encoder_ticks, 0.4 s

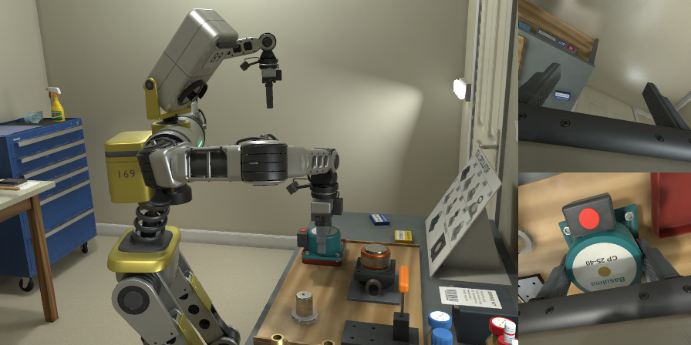R joints 101 40 -108 106 -85 78 -100, 428 -156 123, 0 0 -100, 28 96 0, 81. L joints 12 132 -1 93 133 -99 2, 311 448 404, 0 0 -100, 0 100 0, 110. Torso joints 400. Base. Camera 288 -1325 615, -1 97 -25, 100 0 -4
3193,2505,823,3254,1081,2932,910,81,2182,3551,2041,3108,3556,919,2072,110,400,0,0,2048

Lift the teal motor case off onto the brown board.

3120,2483,769,3226,1010,2845,919,71,2183,3552,2041,3107,3556,918,2071,110,399,0,0,2048
